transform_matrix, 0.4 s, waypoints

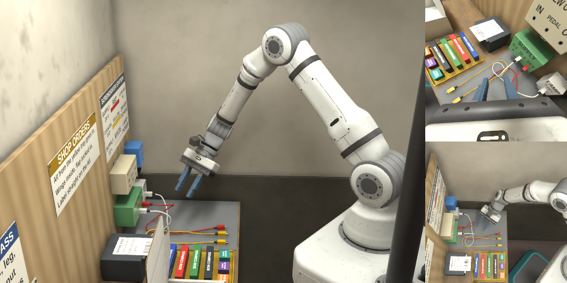R 591 161 135, 4 66 -75, 97 17 20, 34. Camera -363 964 856, 65 -64 -41, -70 -71 -1
matrix: -0.257 0.965 0.044 0.591 0.736 0.166 0.656 0.161 0.626 0.201 -0.753 0.135; gripper: 0.034

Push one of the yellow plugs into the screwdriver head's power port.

matrix: -0.571 0.808 -0.147 0.576 0.640 0.550 0.536 0.152 0.514 0.212 -0.831 0.138
